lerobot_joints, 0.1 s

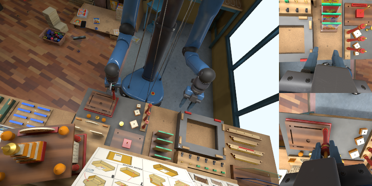R joints -12 26 71 0 -96 165, 581 -113 972, 0 0 -100, -45 89 0, 23. L joints 18 10 112 8 -98 -16, 540 338 1092, 42 0 -91, 0 -100 0, 39. Torso joints 845. Base. Camera 960 129 1822, -46 -8 -89, -40 91 13
{"right_j1.pos": -11.6, "right_j2.pos": 25.7, "right_j3.pos": 70.5, "right_j4.pos": 0.0, "right_j5.pos": -96.0, "right_j6.pos": 164.8, "right_grip.pos": 24, "left_j1.pos": 18.5, "left_j2.pos": 9.6, "left_j3.pos": 112.4, "left_j4.pos": 7.6, "left_j5.pos": -98.2, "left_j6.pos": -15.5, "left_grip.pos": 41, "t1.pos": 845.0, "forward.pos": 0.0, "left.pos": 0.0, "turn_left.pos": 0.0}

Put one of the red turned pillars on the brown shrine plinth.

{"right_j1.pos": -11.6, "right_j2.pos": 25.7, "right_j3.pos": 70.4, "right_j4.pos": 0.0, "right_j5.pos": -95.9, "right_j6.pos": 164.9, "right_grip.pos": 36, "left_j1.pos": 18.4, "left_j2.pos": 9.6, "left_j3.pos": 112.4, "left_j4.pos": 7.6, "left_j5.pos": -98.2, "left_j6.pos": -15.5, "left_grip.pos": 41, "t1.pos": 845.0, "forward.pos": 0.0, "left.pos": 0.0, "turn_left.pos": 0.0}
